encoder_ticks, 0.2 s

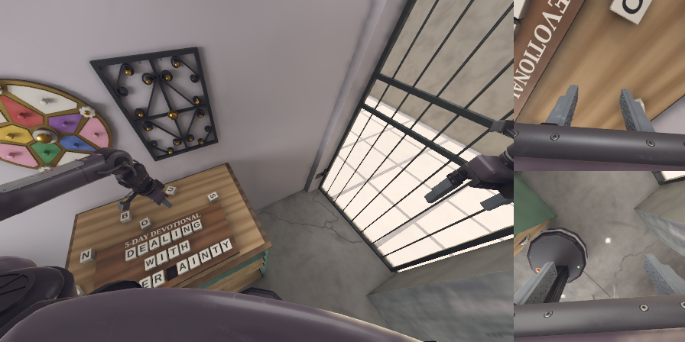R joints -5 132 3 111 -69 37 120, 402 -417 380, 0 0 -100, 0 -100 0, 110. L joints 54 79 -77 93 -61 -8 77, 431 457 90, 12 -1 -99, 39 92 4, 52. Torso joints 798. Base. Camera 131 13 725, 64 10 -76, 16 -99 0
1993,3548,2078,3306,1259,2472,3418,110,2666,2949,1177,3102,1349,1957,2929,52,798,0,0,2048

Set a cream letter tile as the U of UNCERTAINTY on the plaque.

1993,3548,2078,3306,1259,2472,3418,110,2672,2880,1199,2971,1362,1967,2982,52,798,0,0,2048
